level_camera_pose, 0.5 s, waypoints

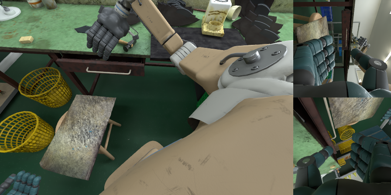R -216 375 519, -61 76 -23, -15 -39 -91, 51, tips 0 -40 180, 43 37 183, 14 37 183, -14 37 183, -43 37 183. L -529 612 -35, 24 -4 97, -1 -100 -3, 49, tips 0 39 180, 43 -36 183, 14 -36 183, -14 -36 183, -43 -36 183. Camera 1202, 0 85 52, 100 0 0
R446594380439576477485461409051t500500500i500500500m500500500r500500500l500500500 L368653241524496597499400497049t500500500i500500500m500500500r500500500l500500500

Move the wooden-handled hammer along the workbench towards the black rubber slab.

R453591411478597496457486411052 L368653241524496597499400496049t500499500
